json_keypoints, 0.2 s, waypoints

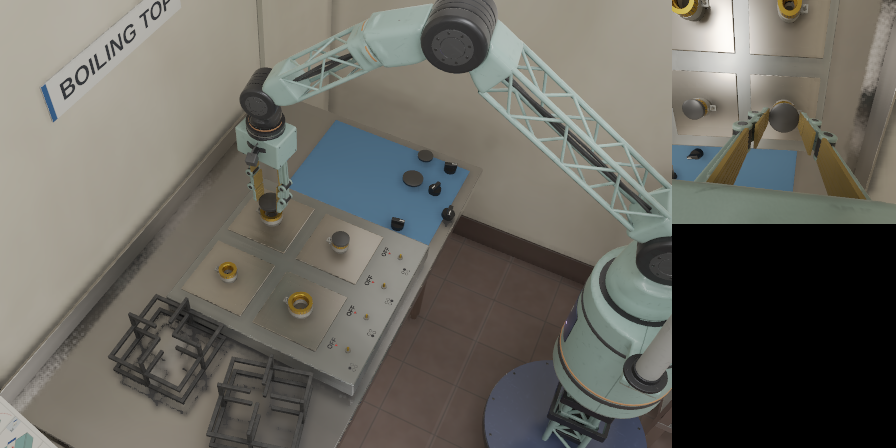R 929 132 973, 0 0 -100, 100 -9 0, 58. Camera 269 1171 2376, 26 -57 -78, -89 -45 3
{"arm": {"points": [929.3, 132.7, 1092.9, 890.0, 135.7, 973.0, 968.1, 129.0, 972.8]}}

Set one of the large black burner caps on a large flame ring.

{"arm": {"points": [927.8, 132.0, 1080.9, 894.0, 135.1, 960.8, 962.2, 129.1, 960.9]}}
